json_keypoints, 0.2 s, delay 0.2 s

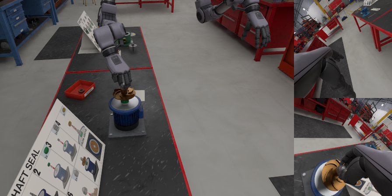R 539 -327 1035, -1 0 -100, 93 38 -1, 19, tips 11 31 123, 22 64 125, 5 65 125, -11 40 61, -27 38 55. L 532 326 1150, 0 0 -100, -100 0 0, 96, tips 15 12 123, 26 -105 124, 5 -106 125, -16 -106 122, -40 -102 103. Base. Camera 1353 -481 1520, -79 25 -56, 31 95 -1
{"right": {"points": [540.3, -327.5, 1154.5, 520.8, -334.7, 1034.7, 556.7, -320.1, 1034.3], "thumb": [10.8, 30.8, 123.4], "index": [22.0, 64.2, 124.7], "middle": [5.0, 64.8, 125.2], "ring": [-11.4, 40.4, 61.0], "little": [-27.1, 37.7, 55.4]}, "left": {"points": [531.6, 325.8, 1269.8, 473.6, 325.8, 1149.9, 589.6, 325.8, 1149.8], "thumb": [15.0, 12.0, 123.1], "index": [25.9, -105.4, 124.4], "middle": [5.0, -106.2, 125.3], "ring": [-16.1, -106.4, 121.7], "little": [-39.7, -102.0, 103.2]}, "base": [0.0, 0.0, 0.000]}

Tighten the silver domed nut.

{"right": {"points": [541.2, -326.4, 1154.5, 530.4, -321.4, 1034.5, 549.8, -332.4, 1034.4], "thumb": [22.7, 73.1, 99.2], "index": [20.1, 41.4, 115.0], "middle": [5.0, 40.1, 112.3], "ring": [-11.5, 40.9, 57.4], "little": [-27.1, 38.2, 53.1]}, "left": {"points": [532.1, 325.8, 1269.6, 474.2, 325.7, 1149.6, 590.2, 325.7, 1149.7]}, "base": [0.2, -0.1, 0.000]}
